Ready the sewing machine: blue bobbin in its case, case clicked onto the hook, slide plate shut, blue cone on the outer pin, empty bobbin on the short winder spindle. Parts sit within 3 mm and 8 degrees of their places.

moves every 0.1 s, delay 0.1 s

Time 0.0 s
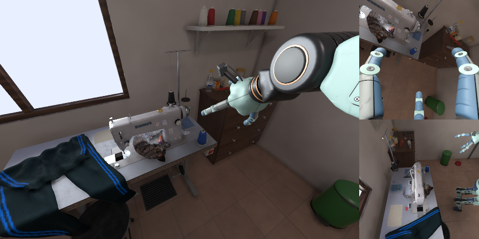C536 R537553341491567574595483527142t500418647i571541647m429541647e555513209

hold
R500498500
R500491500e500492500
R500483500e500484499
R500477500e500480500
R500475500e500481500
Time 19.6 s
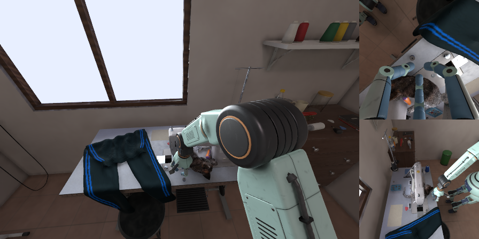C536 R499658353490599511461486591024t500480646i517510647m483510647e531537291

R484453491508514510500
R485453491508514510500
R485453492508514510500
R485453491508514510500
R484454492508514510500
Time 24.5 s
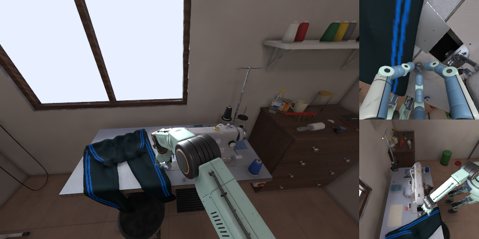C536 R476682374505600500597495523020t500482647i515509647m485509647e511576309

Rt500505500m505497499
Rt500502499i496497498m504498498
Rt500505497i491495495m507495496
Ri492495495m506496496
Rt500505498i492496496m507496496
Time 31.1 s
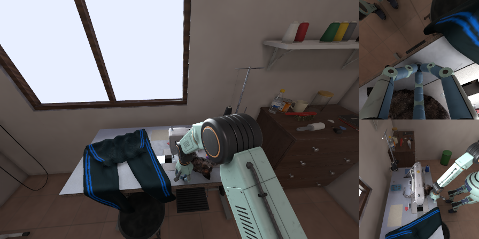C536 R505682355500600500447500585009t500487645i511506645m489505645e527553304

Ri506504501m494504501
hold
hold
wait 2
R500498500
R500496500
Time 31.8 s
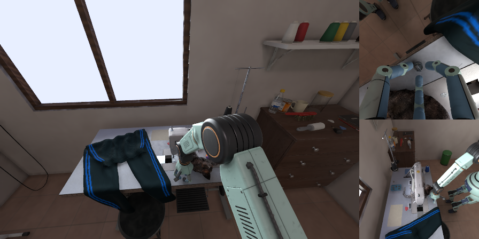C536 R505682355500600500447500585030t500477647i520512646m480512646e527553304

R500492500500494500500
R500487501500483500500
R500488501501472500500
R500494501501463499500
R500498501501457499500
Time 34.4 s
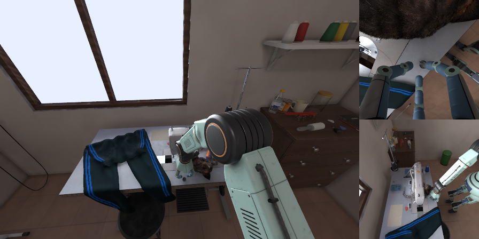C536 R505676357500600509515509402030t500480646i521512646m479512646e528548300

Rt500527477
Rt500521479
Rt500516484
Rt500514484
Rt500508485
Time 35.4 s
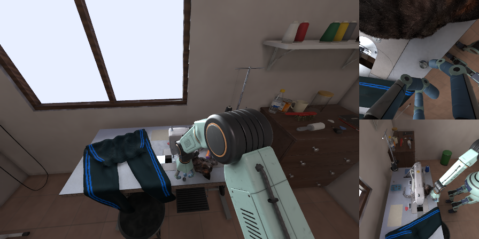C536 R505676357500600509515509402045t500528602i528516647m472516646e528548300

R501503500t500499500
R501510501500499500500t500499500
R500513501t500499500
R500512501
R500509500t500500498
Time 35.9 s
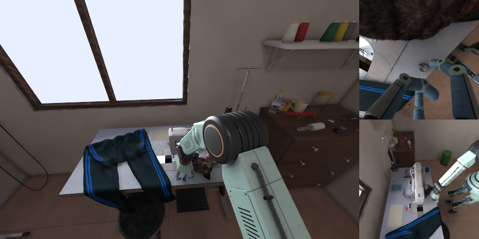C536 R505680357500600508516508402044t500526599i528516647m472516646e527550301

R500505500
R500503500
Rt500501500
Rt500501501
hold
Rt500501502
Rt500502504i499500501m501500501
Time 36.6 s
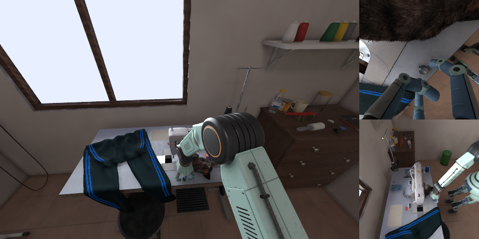C536 R505682357500600509516509402046t500528600i528516647m472516646e527552303

Rt500504514i495499503m504498503
Rt500507522i495500508m504498508
Rt500505524i488497507m510494507
Rt500502517i488497505m510494505
Ri490497501
Rt500501500i495498500
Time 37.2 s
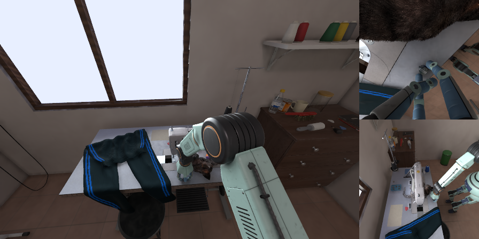C536 R505682358500600509516509402036t500534630i517514656m481511655e527552303

Rt500501500i496498500m503498500
Ri495498500m503498500
Rt500499501
Rt500499501
hold
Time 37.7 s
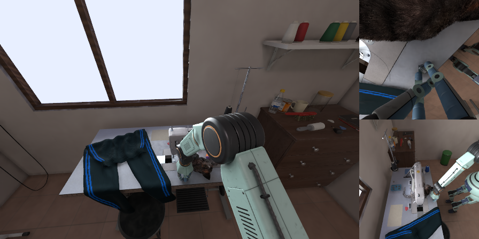C536 R505682358500600509516508402034t500534630i516513656m481509656e527552303

Rt500499501i497499499m503500499
Rt500499501
Rm503501500
Rt500499501
hold
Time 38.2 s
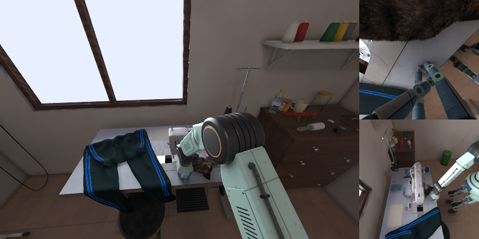C536 R505682358500600509516509402033t500532631i516513656m481509656e527552303

hold
hold
R500502500
R500503500
R500504500t500499501m501501500
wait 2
R501502499t500499501
R501500496500499499500
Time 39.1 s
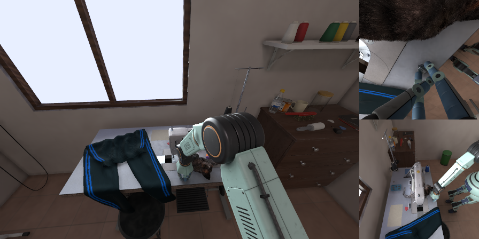C536 R505682358499600508516508402032t500531633i516513656m482508656e527552303

R501500492500498499500t500499501
R501500489500497500500t500499501
R501500487
R501500487501498500500t500499501
R501500490503499500500
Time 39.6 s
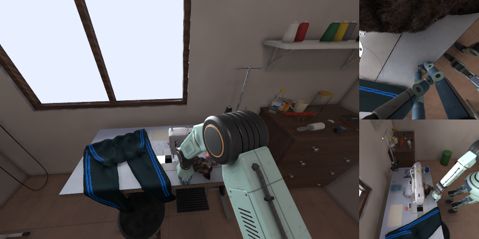C536 R505682351499600509520509402031t500529634i516513656m481508656e527548300

R501500491506500500500t500499501
R501500493508500500500
R501500494509500500500t500499501
R501500496509500500500
R500500496509500501500
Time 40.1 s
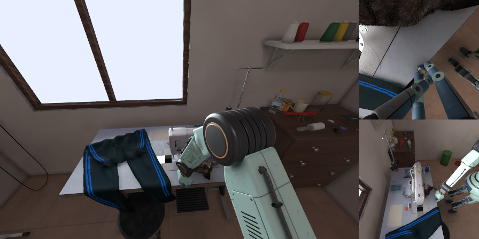C536 R506682348499598522520521404030t500528635i516513656m481509657e527545297

R501501496508500501500
R500501496506500500500
R500501497506500500500
R500501498507500501500
R500501497507500501500
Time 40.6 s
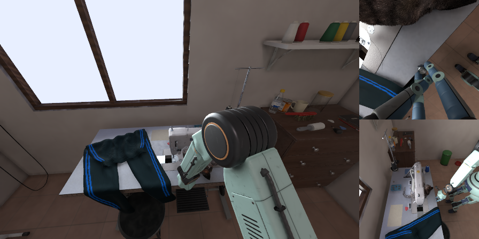C536 R506682346498594534520534408030t500528635i515513656m480509657e526544296

R499502497507500501500
R499502498507500500500
R500502498507500500500
R500503498507500501500
R499503498506500501500
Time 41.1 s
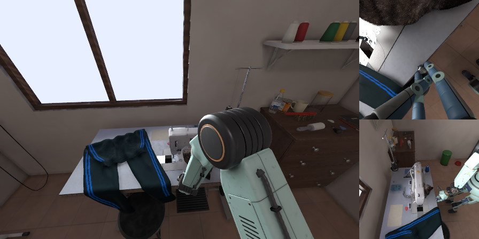C536 R506683345497588548520547414030t500528635i515513656m480509657e523545296

R499503499505500501500
R500503499504500500500
R500503500503500500500
R500503501
R500503501501500500500
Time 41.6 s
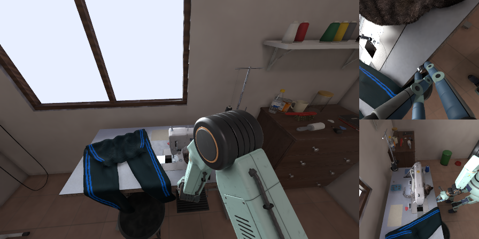C536 R506685345496585553519553417030t500528635i515513656m480509657e522547297

R500502502
R500502501503500500500
R500502499505500500500
R500501498508500501500t500499501
R501501496511500501500
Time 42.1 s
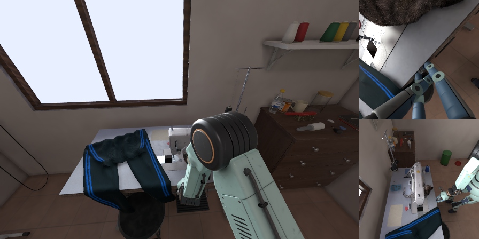C536 R506686345496581558519558421031t500528635i515514656m480510657e520549298

R500501495511500501500m502500500
R500500494509500501500t500499501
R501496495506500500500
R500492495503500500500
R500487496
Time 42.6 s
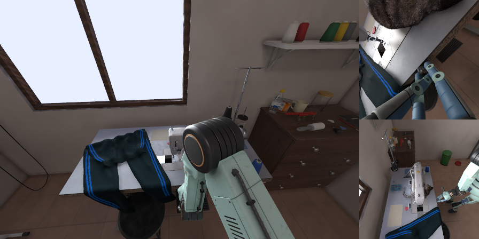C536 R506684343495571570519570431030t500526636i515513656m480510657e516553300

R500484499
R500484502
R500485504
R500490504
hold
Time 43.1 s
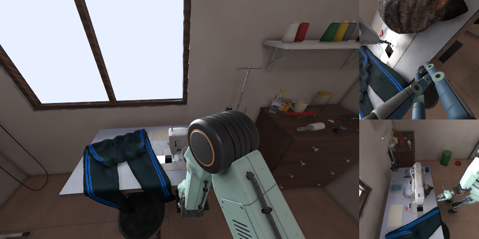C536 R506676343495571570518570431030t500526637i515513656m480510657e519545294

hold
hold
R497500503505508500500
R493500507509517499500
R490500510513524499500
R489500513516530499500
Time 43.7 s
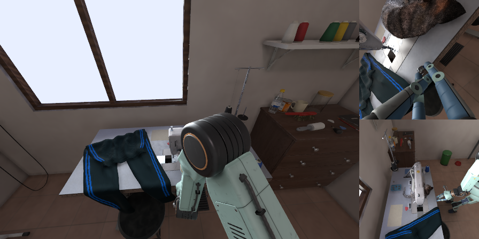C536 R505676345504566575510574434030t500526637i515513656m480510657e514548294

R488500513517533498500
R487499513517533499500
R487499514513533500500
R487499516508534502500
R488498517499534506500
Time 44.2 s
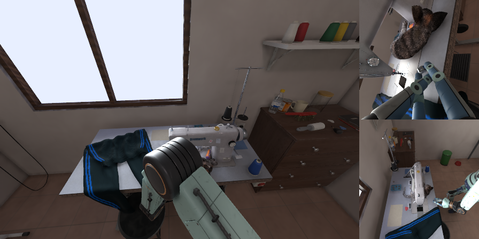C536 R500675353551544574479590462030t500526637i515513656m480510657e494565293

R489497517492534510500
R489497518489532512500
R489497518489530512500
R491498514491524510500
R494498510494517508500
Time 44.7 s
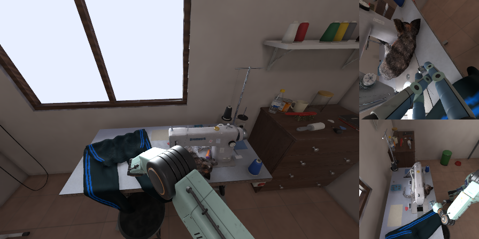C536 R494674361575562521442578476030t500526637i515513656m480510657e495582301

R496499506497511505500
R498499504498507503500
hold
hold
hold
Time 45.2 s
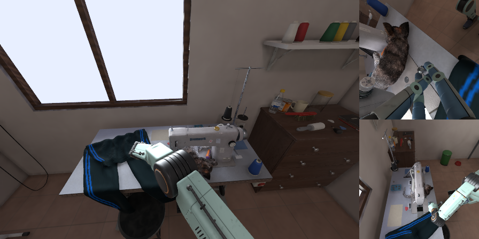C536 R492673363573568506433572481030t500526637i515513656m480510657e496587303

B501500500
B507505500
B518512500
B529520500
B538526499
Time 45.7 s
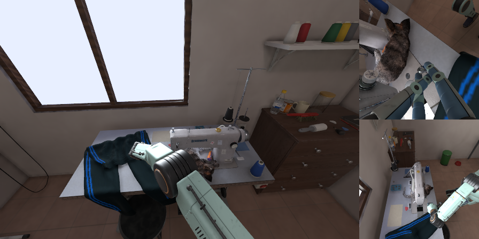C536 R492673364573569506433572482030t500526637i515513656m480510657e497587303

B542529499
B542529500
B538527500
B529521499
B518513499
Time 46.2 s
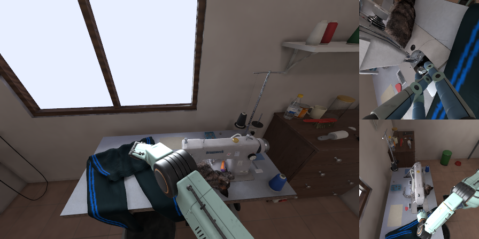C536 R492674363573568506434572481030t500526637i515513656m480510657e497587302

B507504500
hold
hold
hold
hold
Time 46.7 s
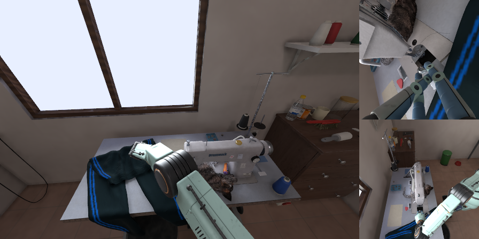C536 R492673363573568506433572482030t500526637i515513656m480510657e496587303

hold
hold
R505503498500502499500
R510506497499504498500
R516508499
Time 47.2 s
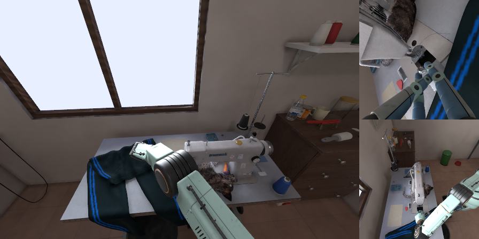C536 R493674363574568504434573483030t500526637i515513656m480510657e496587303

R520509500
R520510501
R516512501500500501500
R510512501
R505511501500501501500
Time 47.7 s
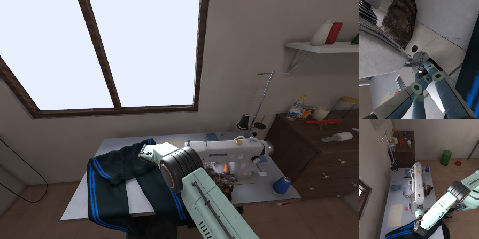C536 R503680363574568503434573483030t500526637i515513656m480510657e500586306

R502511500500501501500
R502511500500500502500
R502510500500500503500
R502508500500501504500
R501506501500501505500
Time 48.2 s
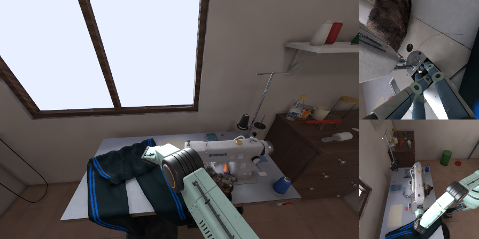C536 R504686363571570502431570484030t500526637i515513656m480510657e501589307

R501504501500501505500
R501503500
R501501500500500502500
R500500500500500501500
R500500500
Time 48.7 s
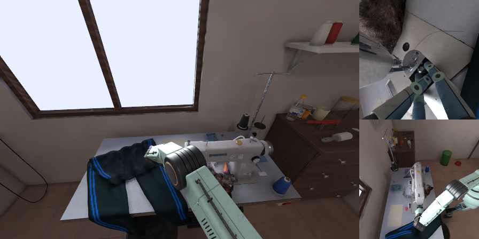C536 R505688363567575501426566485030t500526637i515513656m480510657e503587308

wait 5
R500500499
hold
hold
hold
R501500500500500497500
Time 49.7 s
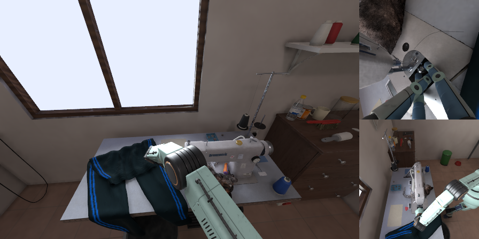C536 R505688363567574501427566485030t500526637i515513656m480510657e503587308

R502500500500499495500
R502500500500498494500
R503501500500498494500
R503501500500499495500t500499501
R502500500500500496500
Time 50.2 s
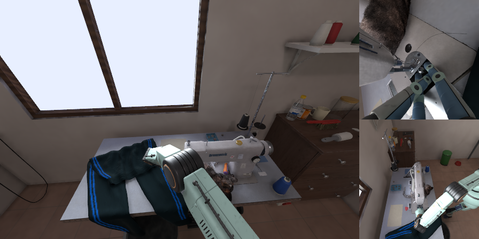C536 R506688363573569502433572483029t500526637i515513656m480510657e501590308

R502500500m502500500
R502500500t500499501
R502500500
R502500500m502501500
R501501500
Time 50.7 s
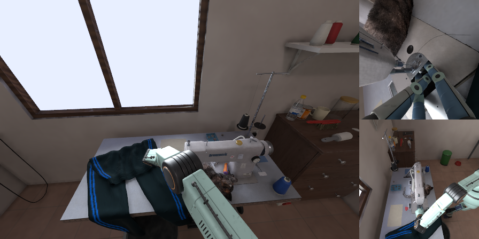C536 R507688363575566502435574483028t500524638i514513656m480510657e501592308

hold
hold
R501501500501499500500
R501501500501498500500
R500500499501497500500t500499501
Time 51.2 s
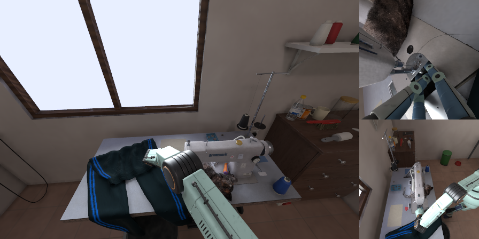C536 R507688363575566503435574483028t500524638i514513656m480511657e501591308

R500500499501497500500
R501500500
R501500500499502500500t500499501m502501500
R501500500498505500500i499498500m501501500
R501500500498505500500
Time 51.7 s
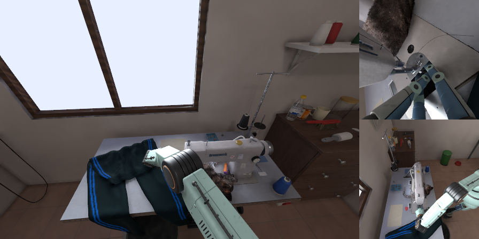C536 R507688363575566504435574483028t500523639i514514656m479511657e501591308

R500500500
R500501500500499500500
R500501500501497500500t500499501
R500500500502497500500i498499500
R500499500501498500500
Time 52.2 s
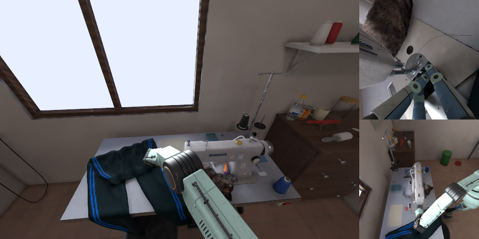C536 R507688363575566502435574483028t500522640i515513656m479512657e501592308

R501499500t500499501
R501500500500501500500i499500500
Rt500499501m502500500
hold
Rt500499501i499499500m501500500
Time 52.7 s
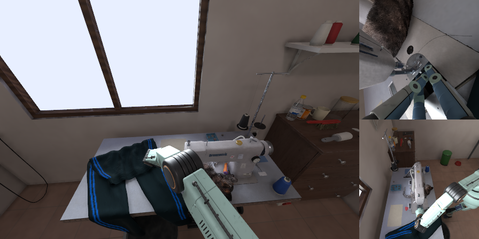C536 R507688363575566503435574484027t500520641i515513656m479512657e501591308

hold
Rt500497502
Ri499499500
Rt500497502
hold
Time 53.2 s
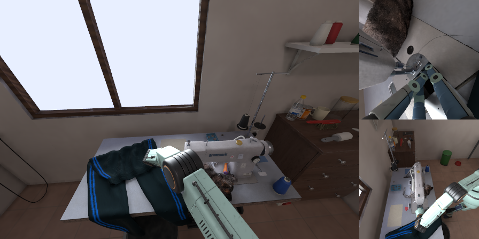C536 R507688363575566503435574484026t500518642i515514656m479513657e501591308

hold
Rt500499501
Rt500496502
hold
Rt500496502
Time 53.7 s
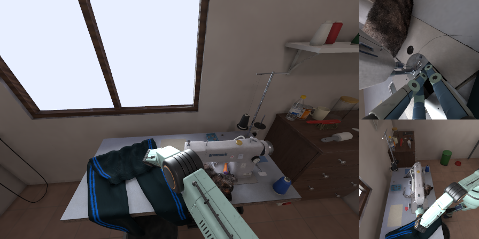C536 R507688363575566503435574484024t500516643i515513656m479512657e501591308

Rt500493503
Rt500493503
hold
Rt500493503
hold
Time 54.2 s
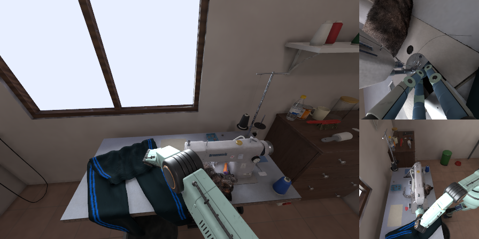C536 R507688363575567503435574484021t500512644i515513656m479512657e501591308

Rt500498501
R501500501
hold
hold
Rt500493503
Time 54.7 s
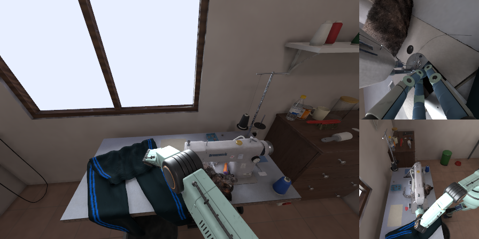C536 R507688363575567503435574484021t500512644i515513656m479512657e501591308

R500500500499500501500
R500500500499500502500
R500500500499500503500t500493503
R499500501499501504500
R498500501500501504500t500493503
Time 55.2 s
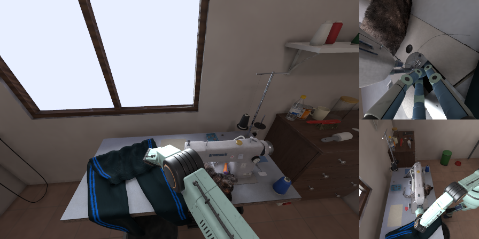C536 R506688363572569502432571483019t500509644i515512656m479512657e502590308

Rt500493503
R500499500500500501500t500493503
hold
Rt500493503
Rt500509497i499500499m505496498
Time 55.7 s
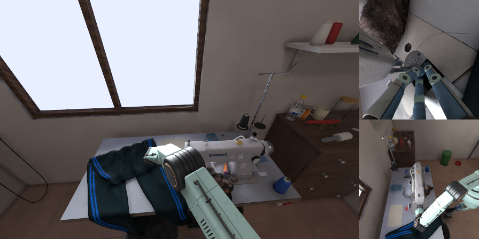C536 R506688363570571502430569483016t500506645i514512656m480512657e502589308

Rt500535478
Rt500536476i494497498
Rt500519487i501501500
Rt500502498m501498500
Rm501497500
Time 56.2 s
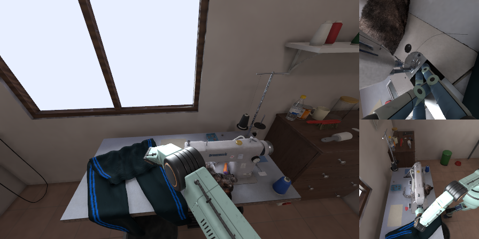C536 R506688363570571502430569483029t500535629i509511655m485510655e502588308

Ri504502500
Rt500499501i505502500
Ri505503500m500496499
Rt500499501i505503500
Rt500499501i504502500m500497500
Ri504502500
Rt500499501i504502500
Rt500499501i504502500m502498499
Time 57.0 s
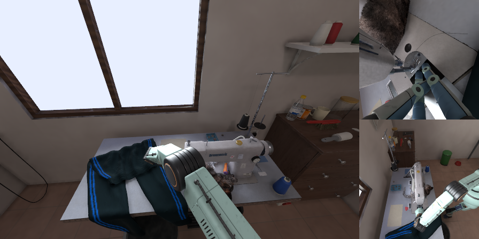C536 R506688363570571502430569483028t500533631i510511655m484509656e502589308

Ri504502500
Rt500499501i503502500
Rt500499501i503502500
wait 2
R499499500496503501500t500495502i499499500
R498498500494505503500
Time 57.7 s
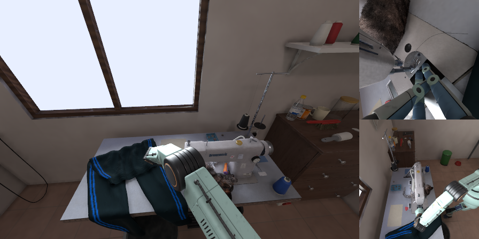C536 R506688363570571502430569483027t500531632i510511655m484509656e502589308

R499498499496503502500
R500499497t500494501i500501500
Rt500494500
R502500499t500494500
R504500500t500495498
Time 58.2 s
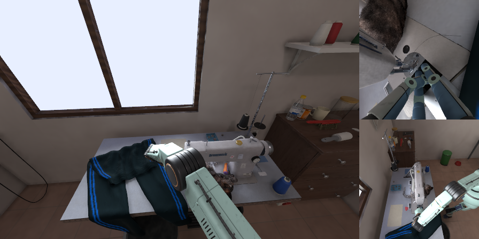C536 R505687362568573494427566482020t500525633i509509655m486507655e503590309

R505500501t500499494
R506501501t500502491
R506501500t500504488
R507502500
R508502500t500503492
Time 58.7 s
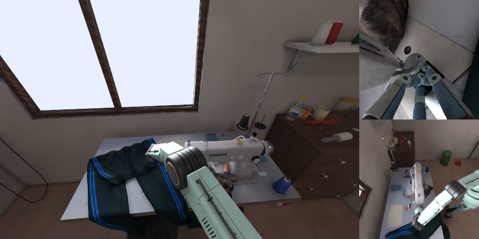C536 R507687362568573495427566482021t500524624i509510655m486511655e504589309

Rt500502492
R507503499499501499500t500502492
Rt500502491m499493500
Rt500501491
Rt500501492i500498500
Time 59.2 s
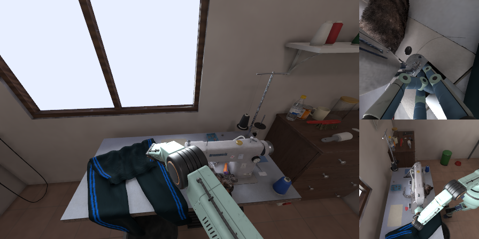C536 R507687363567574495427566482025t500527610i509512655m487513656e505588309

Rm498493499
hold
R504503499m498495500
R501503499i500498500
R498502499t500500499i501498500
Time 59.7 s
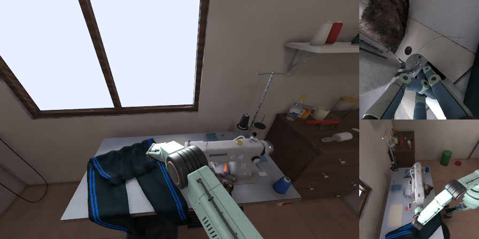C536 R507687363567574494427566482026t500528602i509512655m486513656e505588309

R497502499500500500500i499499500m500497500
R497502501503497501500
R498502502505495502500t500500501m500499500
hold
R499500500501499501500
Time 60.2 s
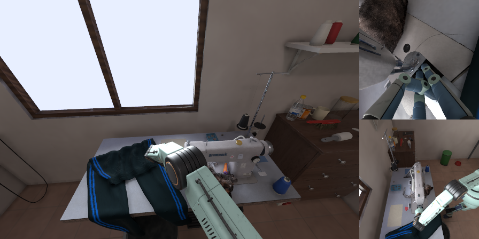C536 R505688363567575500427566482023t500529601i508510655m486509656e503587308

hold
R500500500t500500499m500499500
hold
R500499500501499501500
R500498500502498503500t500500501
